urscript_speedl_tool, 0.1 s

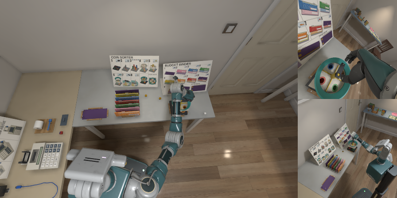R 298 961 497, 3 100 -1, 99 -3 14, 48, tips 15 15 124, 24 78 126, 6 78 125, -10 40 66, -21 39 59. Base. Camera 1151, 1 89 45, 100 -1 0

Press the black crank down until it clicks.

speedl(in_tool([-0.003, -0.004, -0.005, -0.07, 0.01, -0.61]), a=5)
rq_move(157)
set_thumb([0.000, 0.082, -0.010])
set_index([-0.010, -0.030, -0.010])
set_middle([0.000, -0.013, -0.009])
set_ring([0.000, 0.000, -0.012])
set_little([-0.003, 0.000, -0.010])
set_base([0.000, 0.000, 0.00])
